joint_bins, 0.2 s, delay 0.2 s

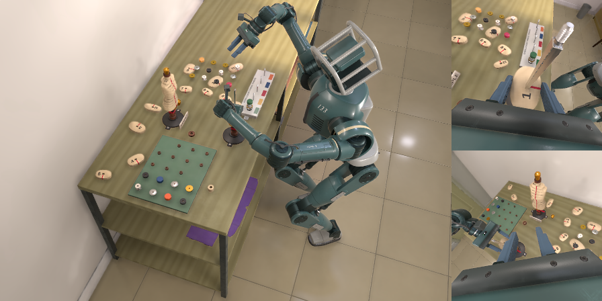R joints 147 64 -99 113 -81 83 42, 434 -258 400, 72 13 -68, 17 -98 0, 37. L joints 97 8 -87 67 -43 74 -65, 451 -124 194, -37 -63 -68, -86 50 0, 57. Torso joints 247. Base. Camera 742 1203 1585, -12 -61 -78, -98 19 0

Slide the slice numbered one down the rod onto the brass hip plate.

128 128 128 127 128 128 128 87 122 128 123 129 127 122 123 109 127 128 128 128
